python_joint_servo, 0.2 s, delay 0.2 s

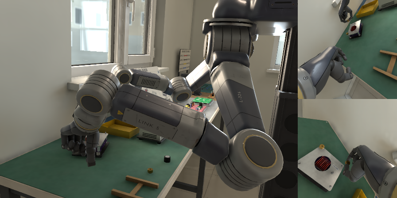R joints -7 53 -51 65 22 -62 25, 581 129 78, 7 5 -100, 85 52 9, 4, tips 17 33 106, 19 59 108, 6 45 62, -10 43 56, -22 42 51. L joints 106 49 -76 101 81 -81 -50, 369 408 96, 6 -3 -100, -82 57 -6, 14, tips 17 -27 106, 17 -68 108, 6 -44 74, -10 -40 66, -21 -39 60. Torso joints 537. Base. Camera 6 882 386, 38 -90 -21, -92 -40 5
right.servo_j([-0.131, 0.917, -0.893, 1.130, 0.392, -1.083, 0.434])
right.gripper.move(0.004)
right.move_thumb(0.017, 0.033, 0.106)
right.move_index(0.019, 0.059, 0.108)
right.move_middle(0.006, 0.045, 0.062)
right.move_ring(-0.010, 0.043, 0.056)
right.move_little(-0.022, 0.042, 0.051)
left.servo_j([1.859, 0.851, -1.318, 1.756, 1.419, -1.422, -0.878])
left.gripper.move(0.014)
left.move_thumb(0.017, -0.027, 0.106)
left.move_index(0.017, -0.068, 0.108)
left.move_middle(0.006, -0.044, 0.074)
left.move_ring(-0.010, -0.040, 0.066)
left.move_little(-0.021, -0.039, 0.060)
torso.move(0.537)
base.move(0.000, 0.000, 0.000)

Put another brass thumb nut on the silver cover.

right.servo_j([-0.135, 0.908, -0.893, 1.115, 0.382, -1.059, 0.437])
right.gripper.move(0.000)
right.move_thumb(0.018, 0.039, 0.104)
right.move_index(0.020, 0.053, 0.105)
right.move_ring(-0.010, 0.044, 0.055)
right.move_little(-0.021, 0.041, 0.052)
left.servo_j([1.858, 0.851, -1.318, 1.755, 1.420, -1.423, -0.878])
left.move_thumb(0.017, -0.026, 0.106)
left.move_index(0.017, -0.068, 0.107)
left.move_middle(0.006, -0.044, 0.073)
